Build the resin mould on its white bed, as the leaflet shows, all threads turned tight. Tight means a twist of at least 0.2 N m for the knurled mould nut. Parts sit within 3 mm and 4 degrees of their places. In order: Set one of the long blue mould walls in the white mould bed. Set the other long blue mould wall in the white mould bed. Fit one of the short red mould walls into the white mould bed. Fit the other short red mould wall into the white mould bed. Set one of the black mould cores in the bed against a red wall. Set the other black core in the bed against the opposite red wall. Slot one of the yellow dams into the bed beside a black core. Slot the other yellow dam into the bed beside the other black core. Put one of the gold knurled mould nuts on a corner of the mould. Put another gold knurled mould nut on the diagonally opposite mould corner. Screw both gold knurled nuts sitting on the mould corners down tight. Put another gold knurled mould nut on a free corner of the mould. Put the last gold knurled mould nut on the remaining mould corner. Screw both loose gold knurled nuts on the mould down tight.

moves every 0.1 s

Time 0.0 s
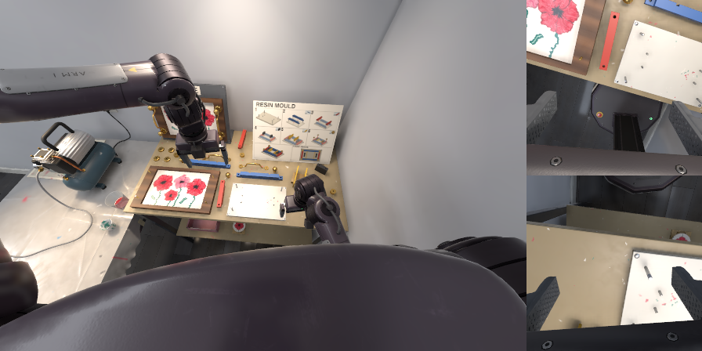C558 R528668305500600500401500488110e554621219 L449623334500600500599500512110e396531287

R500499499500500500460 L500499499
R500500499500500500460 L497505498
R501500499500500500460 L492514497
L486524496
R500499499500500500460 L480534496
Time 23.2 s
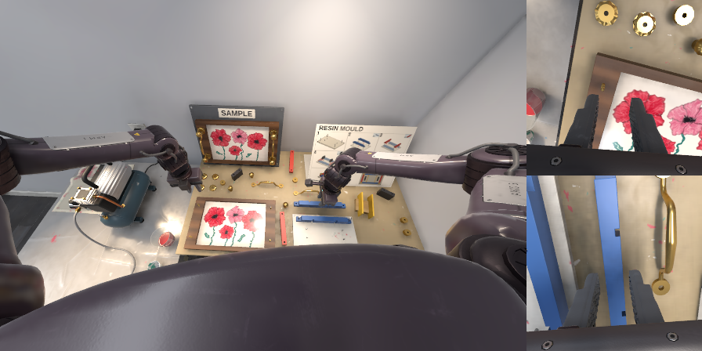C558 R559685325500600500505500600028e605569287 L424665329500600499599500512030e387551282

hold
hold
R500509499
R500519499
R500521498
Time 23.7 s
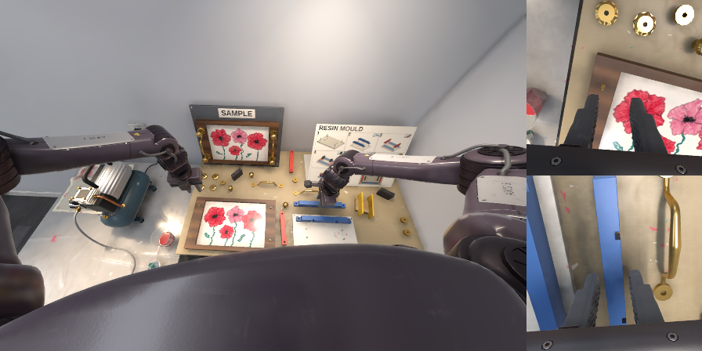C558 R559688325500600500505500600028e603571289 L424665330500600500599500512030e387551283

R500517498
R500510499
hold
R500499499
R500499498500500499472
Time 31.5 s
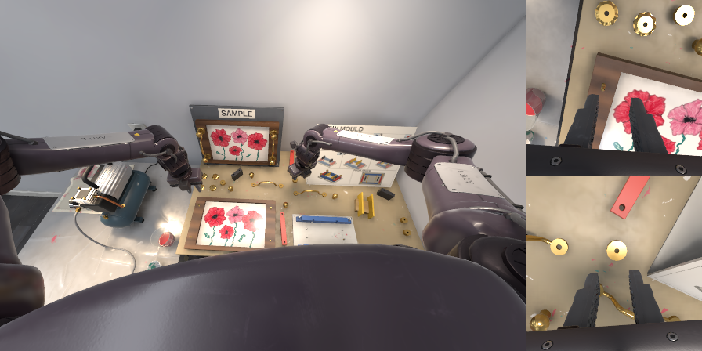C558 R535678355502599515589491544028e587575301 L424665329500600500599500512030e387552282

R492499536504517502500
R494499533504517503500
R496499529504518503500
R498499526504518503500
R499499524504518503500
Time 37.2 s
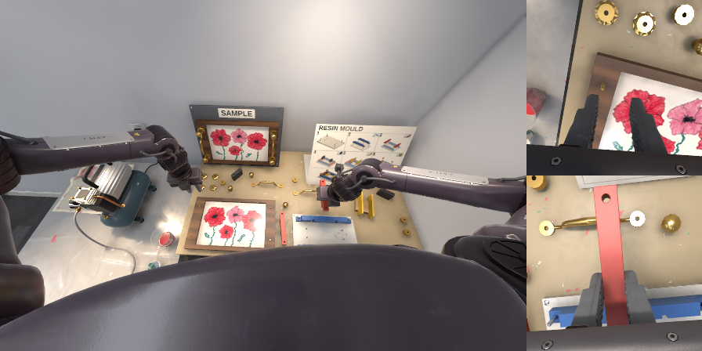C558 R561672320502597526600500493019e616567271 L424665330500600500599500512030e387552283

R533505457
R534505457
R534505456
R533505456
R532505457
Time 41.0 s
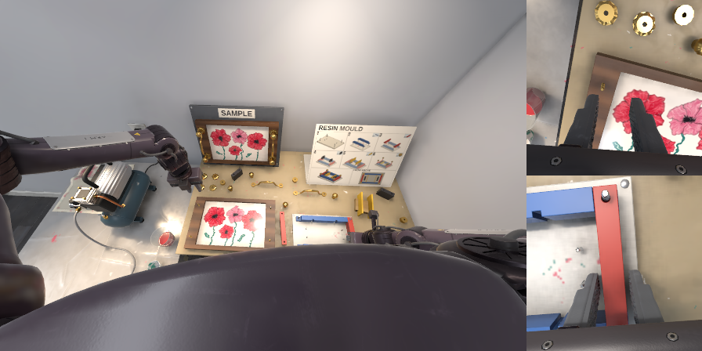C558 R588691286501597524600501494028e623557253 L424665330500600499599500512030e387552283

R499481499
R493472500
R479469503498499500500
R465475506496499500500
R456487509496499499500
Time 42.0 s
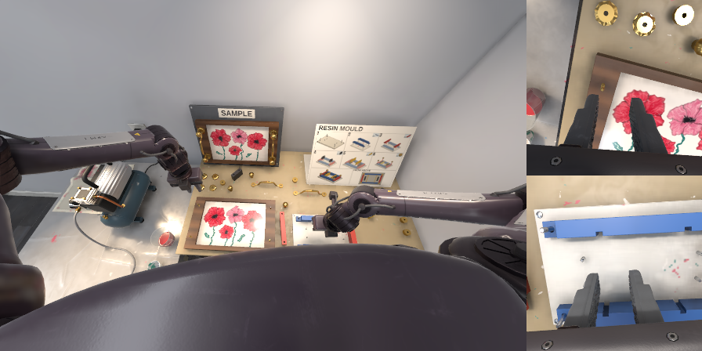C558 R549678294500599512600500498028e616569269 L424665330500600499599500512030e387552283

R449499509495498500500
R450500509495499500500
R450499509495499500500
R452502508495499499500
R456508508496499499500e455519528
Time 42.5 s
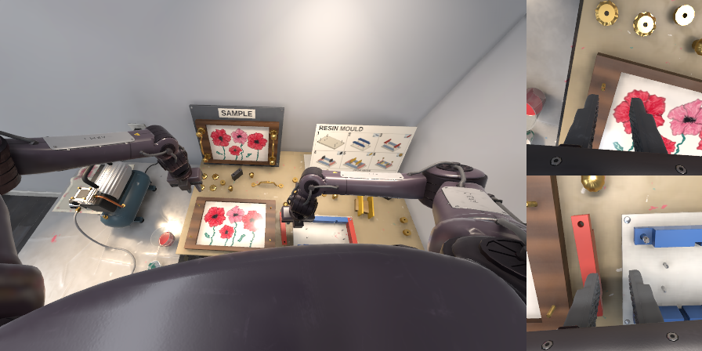C558 R522679300500600503600500501028e595585289 L424665330500600500599500512030e387552283

R468514506497499500500e466513518
R485517502
R496513499
R501506498
R501501499
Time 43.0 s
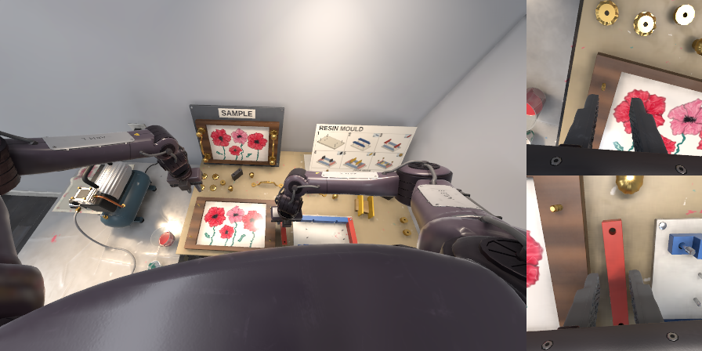C558 R516685301500600501600500501028e585590293 L424665329500600500599500512030e387551283

hold
hold
hold
hold
R501499499
hold
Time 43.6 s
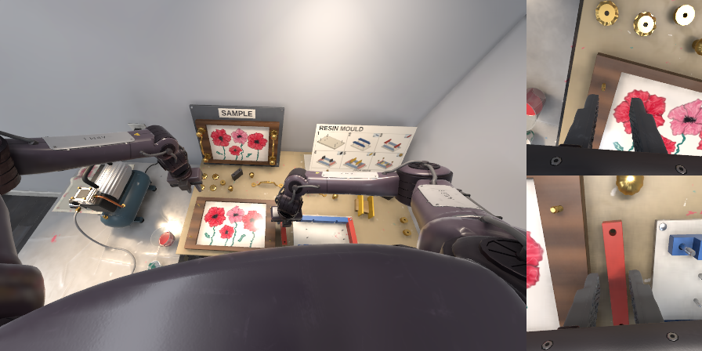C558 R516685302500600501600500501028e586589293 L425665329500600499599500512030e387552283

hold
hold
R502510499499500500500
R502520498
R502522498
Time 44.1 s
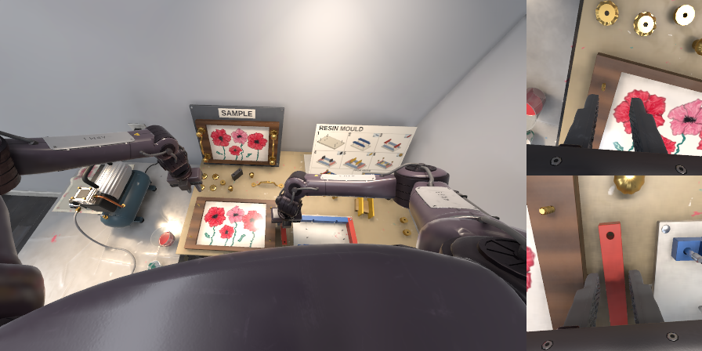C558 R516690301500600500600500501028e585591293 L424665330500600500599500512030e387552283

R501518499
R501511499
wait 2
R500499499500500500472
hold
R500499499
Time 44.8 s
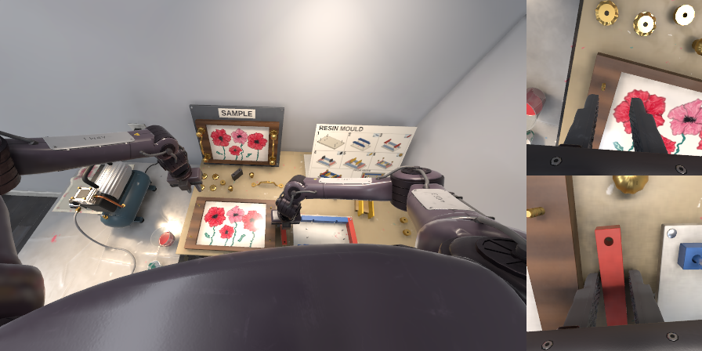C558 R517695301500600500600500501028e584593292 L424665330500600500599500512030e387552283

hold
hold
hold
R501498499
R501488499
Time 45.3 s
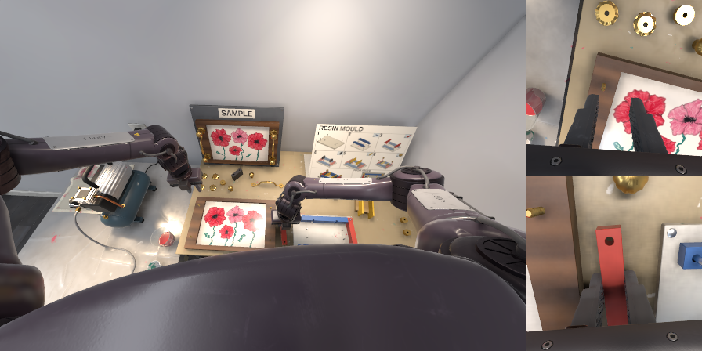C558 R517695301500600500600500501019e584593292 L424665330500600500599500512030e387552283

R500478499
R500477500
R501481499
R501488499
hold
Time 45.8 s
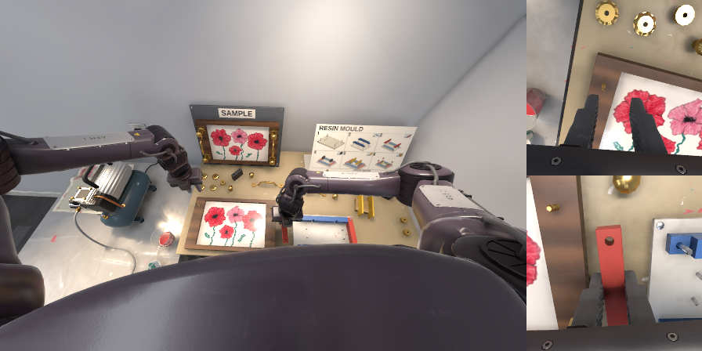C558 R517685301500600500600500501019e586589293 L424665330500600500599500512030e387552283

hold
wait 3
R500500498
hold
hold
hold
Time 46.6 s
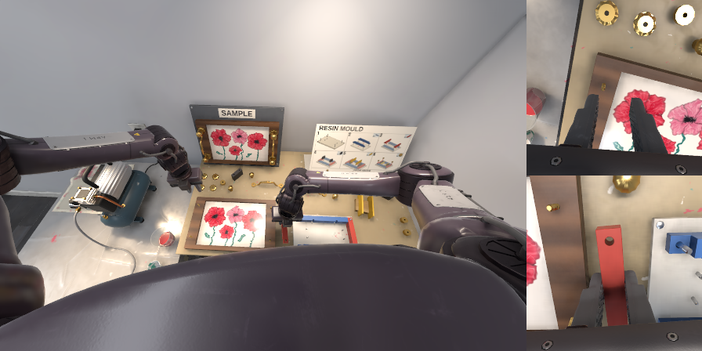C558 R517685301500600500600500501019e586590293 L425665330500600500599500512030e387552283

R502490499
R505482498
R516481495500502501500
R529485491500503500500
R535492490500503500500
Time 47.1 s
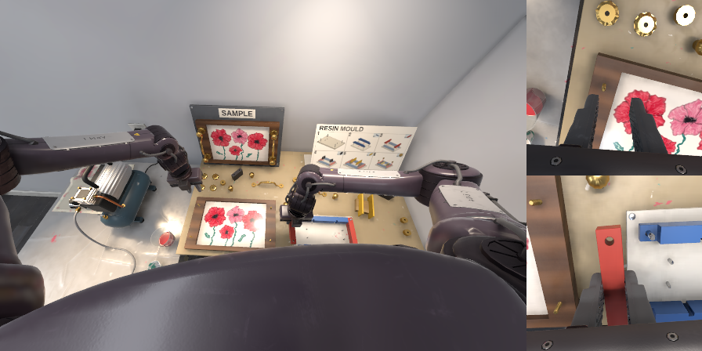C558 R525677299500600500600500498019e594585290 L425665329500600499599500512030e387552282

R533500490500503500500
R523506492500503500500
R512508496
R505505498
hold
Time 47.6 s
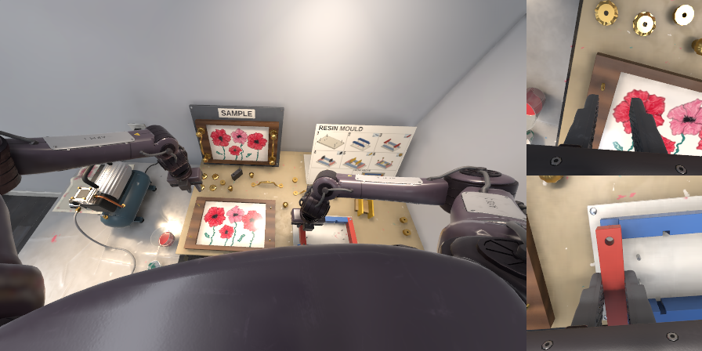C558 R534680296500600500600500495019e602582284 L424665330500600499599500512030e387552283

hold
hold
R499504499
R498509499500501500500
R499512499
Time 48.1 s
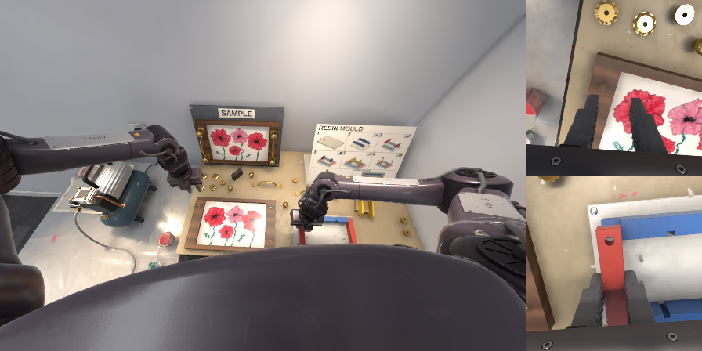C558 R533683296500600500600500494019e601583284 L424665330500600500599500512030e387552283

R500513500
R500514499
R499514498
R500513499
R500511499
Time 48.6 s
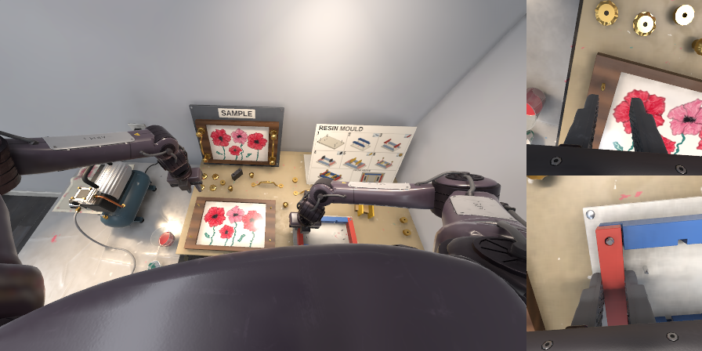C558 R533690296500600500600500494019e600586283 L424665330500600500599500512030e387552283

R500507499
hold
hold
R500500499500500500510
R500500499500500500509
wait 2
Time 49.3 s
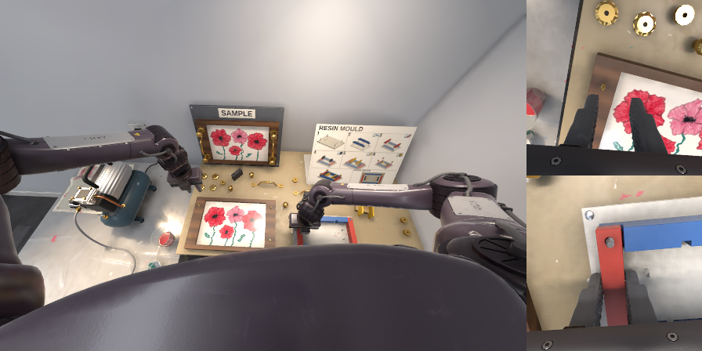C558 R533692296500600500600500495028e599587283 L424665330500600500599500512030e387552283

hold
hold
R500497499
R500487499
R499477501500500500540
R490471509501497501540e499489511
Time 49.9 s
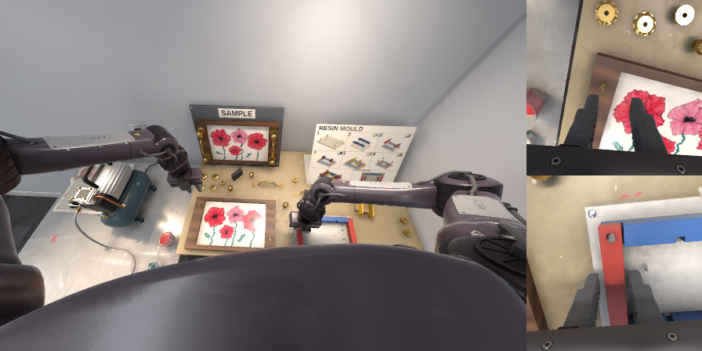C558 R533688296500600500600500495028e600585283 L424665330500600500599500512030e387552283

R480470518503493503540
R471480527504490503540
R464492533505488504540
R462498535506488504527
R462498535506488504500
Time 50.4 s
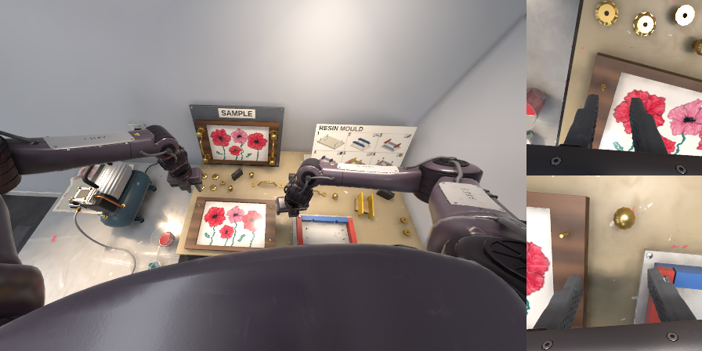C558 R517678312493599507599506513069e592584292 L424665330500600499599500512030e387552283

R462498535506487504500
R462499535507487504500
R462499535507488504500
R462499535507488504500
R463498535508488503500
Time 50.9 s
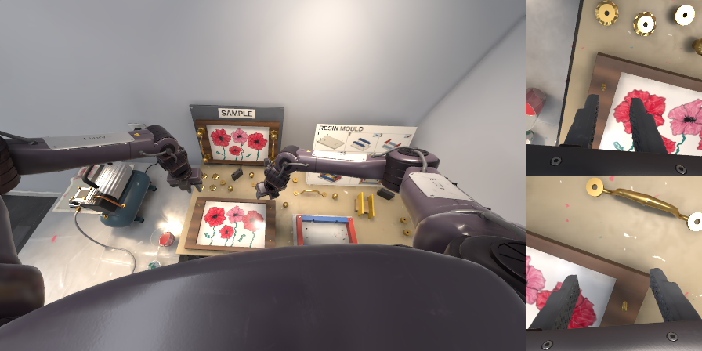C558 R496678332483597516592510538069e576585301 L425665329500600500599500512030e387551283

R463498535508488503500
R463498535508488503500
R463498535509488503500
R463499535509488502500
R463499535509489502500
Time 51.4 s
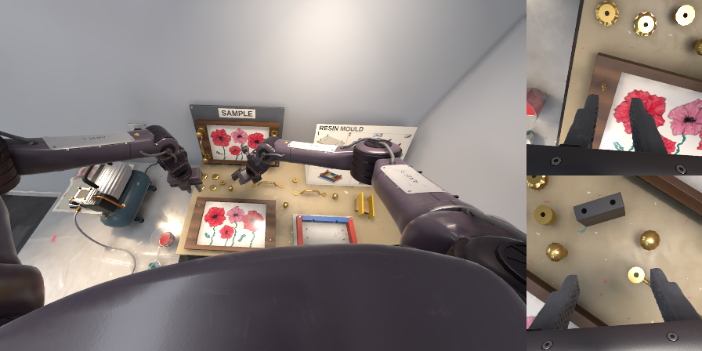C558 R476678352474593526580506559069e558584306 L425665329500600500599500512030e387551282

R465500532508489502500
R469502529508490502500
R480507519506494501500
R492511508503497501500
R499508501
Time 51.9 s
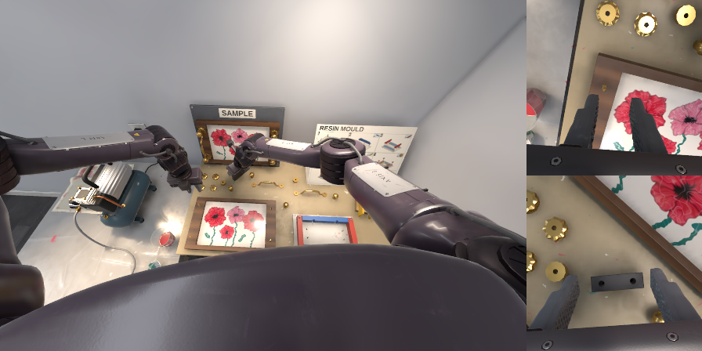C558 R462681366468589532571500571069e541585306 L425665329500600500599500512030e388551282

R502502499
hold
hold
hold
hold
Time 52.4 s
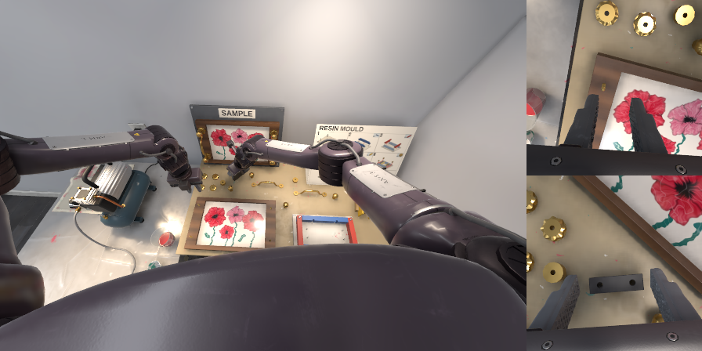C558 R462682366468589532571500571069e540585306 L425665329500600500599500512030e387551282

hold
hold
hold
R504506498
R505513497
R503515497
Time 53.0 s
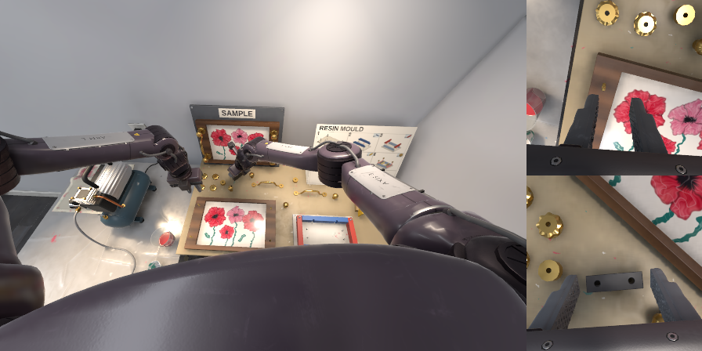C558 R462684366468589532571500571069e540586305 L425665329500600500599500512030e387551282

R502513498501500499500
R501507499
R502501498500500500500
hold
R502499499500500500460
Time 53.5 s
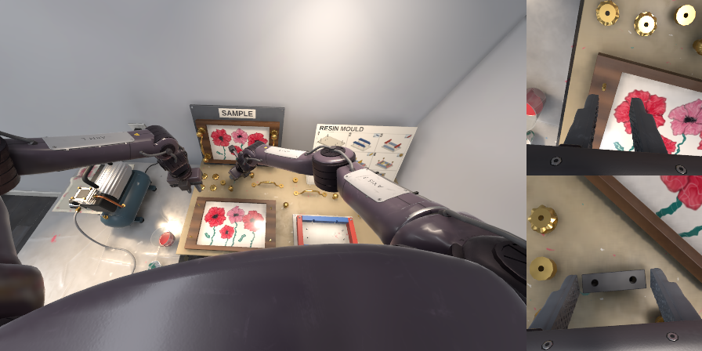C558 R463689366468589532571500571069e538588304 L425665329500600500599500512030e387551282

R501499498500500500460
R501499498500500500460
hold
R501498498500500500460
R502498498500500500490
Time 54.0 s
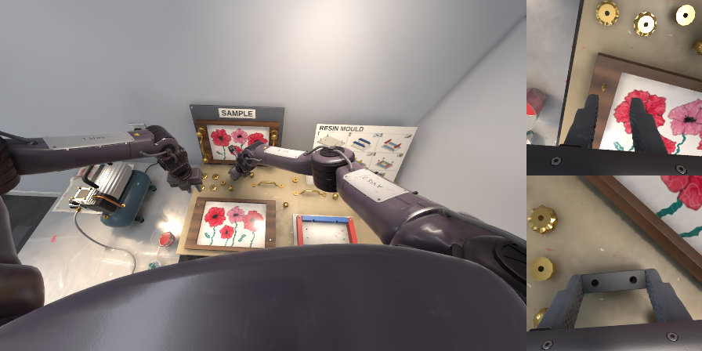C558 R462689365468589532571500571059e537588304 L425665329500600500599500512030e387551282

R502496499500500500490
R502488499500500501490
R501478499
R502476499
R501479498
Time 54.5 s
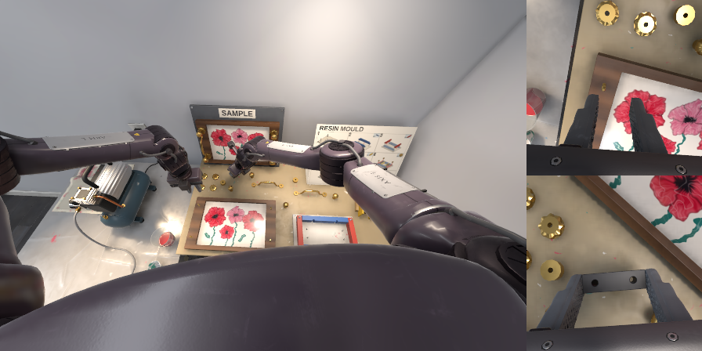C558 R463682365468589532571500571059e542585306 L425665329500600500599500512030e387551282

R501487499
hold
hold
R504489495500499500500
R510479490500497499500
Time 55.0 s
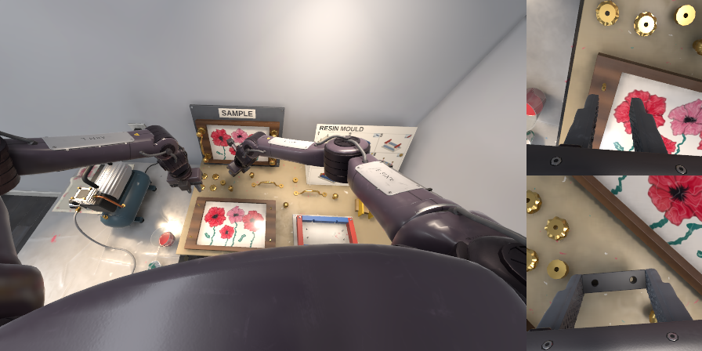C558 R463677365468589532570500571059e545583307 L425665329500600499599500512030e388551282

R522480480500494499500
R533487470500492499500
R540494464499490499500
R541498463499489499500
R541500463499489499500
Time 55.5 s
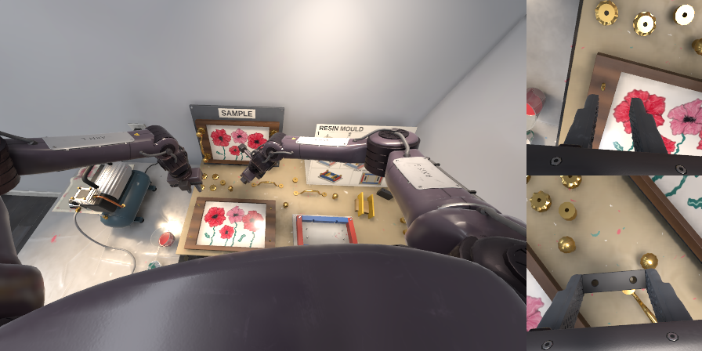C558 R477671351466590527560499580059e569578307 L425665329500600500599500512030e387551282

R540501463499490499500
R539501463499490500500
R539501463499489500500e538489484
R540500463500489500500e536488482
R540500463500490500500e536488479
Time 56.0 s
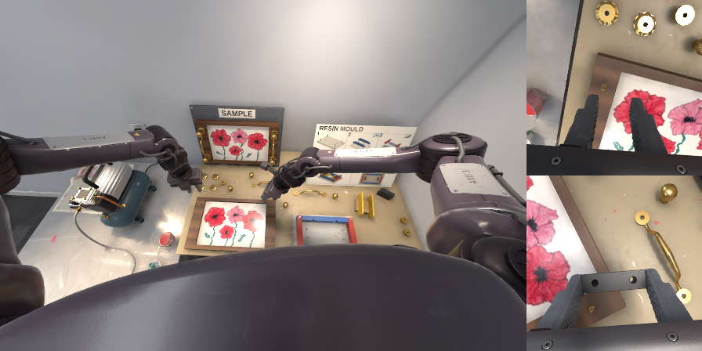C558 R501671330461590518541499591059e592573298 L425665329500600500599500512030e387552282

R540500463500490500500
R539500464500490500500
R539500464500490500500
R539500464500489501500
R539500463500489501500
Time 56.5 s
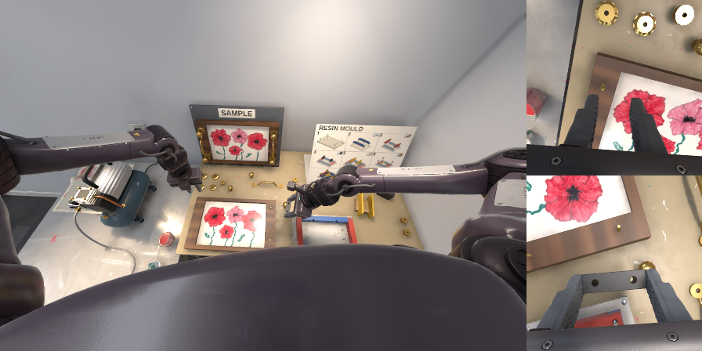C558 R520671312459590512525499597059e610566281 L424665329500600500599500512030e387551283

R539500463500490501500
R538501465500490501500
R534502469500491501500
R523507477500494501500
R512510487500497500500
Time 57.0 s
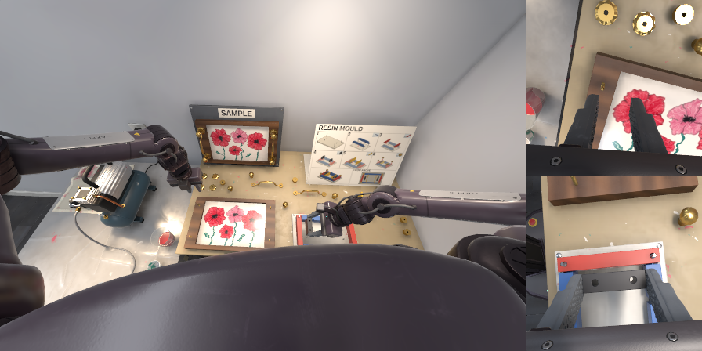C558 R540673293455589504506499600059e620559264 L424665330500600500599500512030e386552283

R505507495500498500500
hold
hold
hold
hold
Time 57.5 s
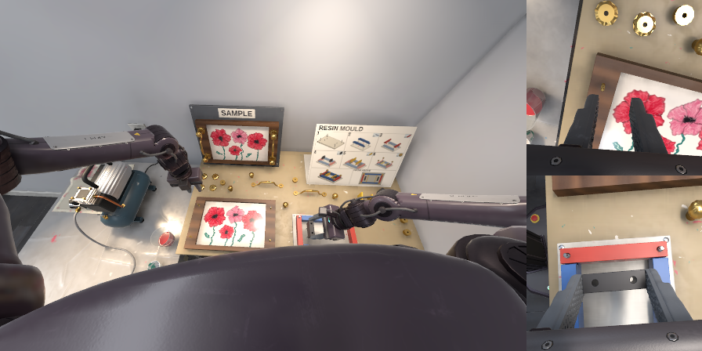C558 R542675292455589503504499600059e620559264 L424665330500600499599500512030e387552283

hold
R499499499
R498500500
hold
hold
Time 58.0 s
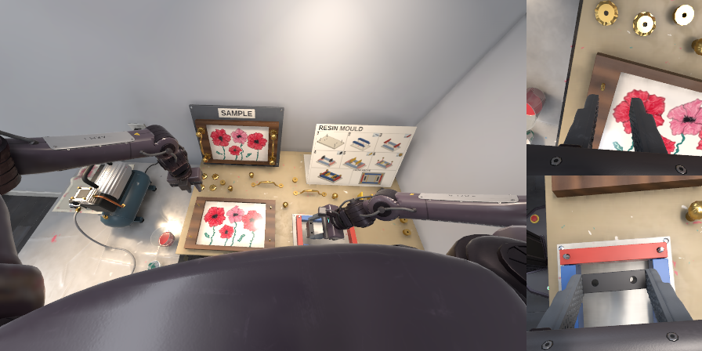C558 R541675292455589503504499600059e620560264 L424665330500600500599500512030e387552283

hold
R499503498500501500500
R499508498500502500500
R499511498
R500513499
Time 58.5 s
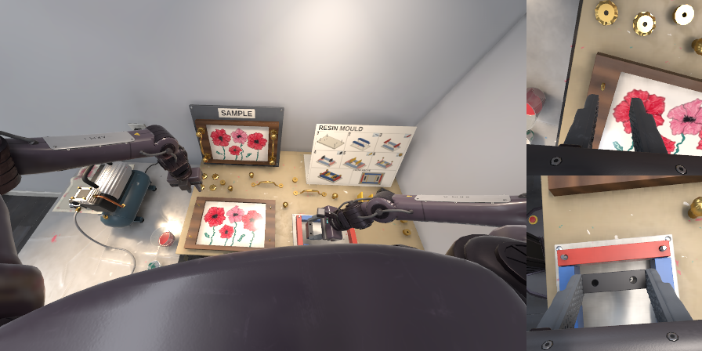C558 R541678292455589504506499600059e619561266 L424665330500600500599500512030e387552283

R500514499
R500513499
R500512498
R500510499
R499506499
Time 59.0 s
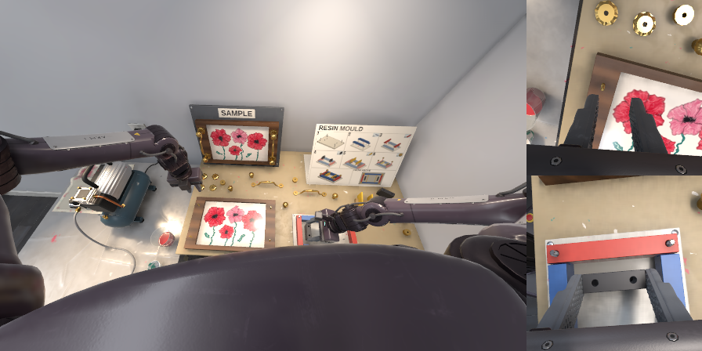C558 R541686292455589504506499600059e617565269 L424665330500600500599500512030e387552283

hold
hold
R500500499501500500510
R500500499501500500507
hold
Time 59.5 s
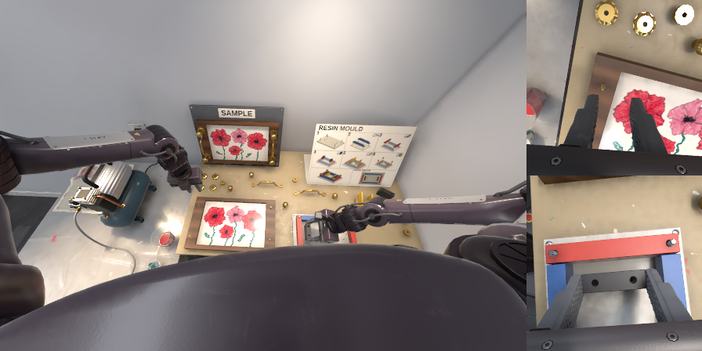C558 R541686292455589504506499600059e617565270 L424665330500600500599500512030e387552283

hold
hold
hold
R501493499
R503482500500500499500
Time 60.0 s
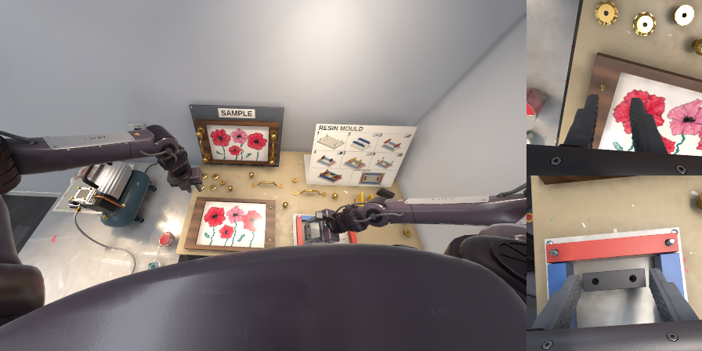C558 R542685292455589504506499600066e617565269 L424665330500600499599500512030e387551283

R514477506499502498461
R532481514497505496500
R544489519496506494500
R549496521497507493500
R550500522497507493500
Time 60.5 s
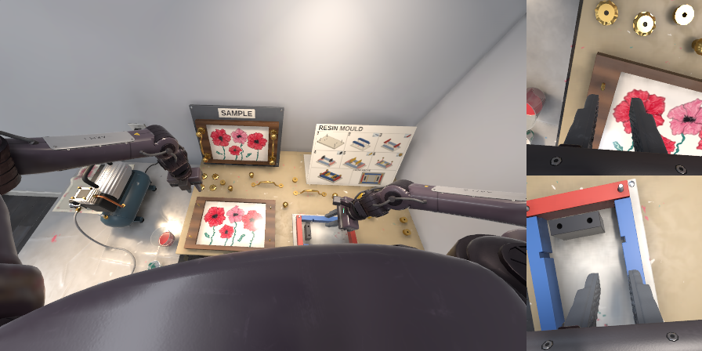C558 R559677300463593504515502599027e621557261 L424665330500600500599500512030e387552283

R550500522497507494500
R549499522497507494500
R549500522497507493500
R549500521497507493500e498499509
R548499521498507493500e497499511
